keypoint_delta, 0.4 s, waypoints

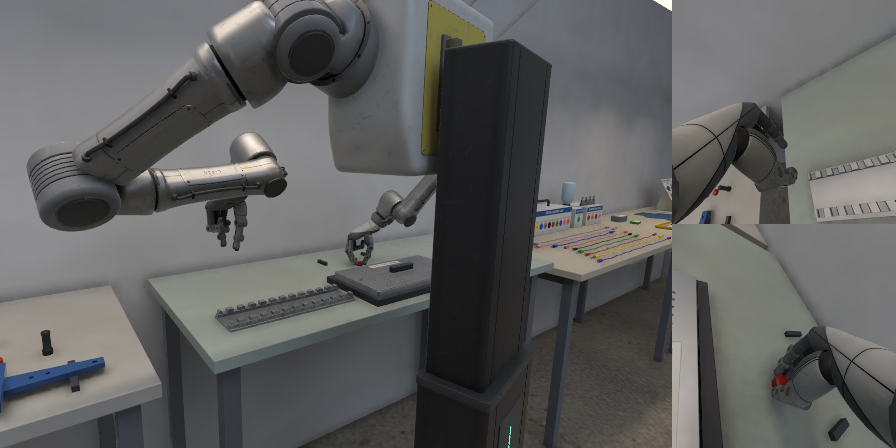R 89 392 1400, 0 100 0, -99 0 16, 14, tips 16 34 134, 26 63 135, 6 64 136, -11 44 65. L -246 224 942, 0 100 0, 78 0 -63, 20, tips 15 -26 134, 17 -76 136, 7 -47 80, -11 -43 71. Base. Camera 1261, 0 18 98, 100 -2 0

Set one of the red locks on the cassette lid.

R500494500487499502513499498t501517495i498493497m500490496r500501496 L500500500496500503503500497t500500500i500500499m500500500r500500499 B500500500
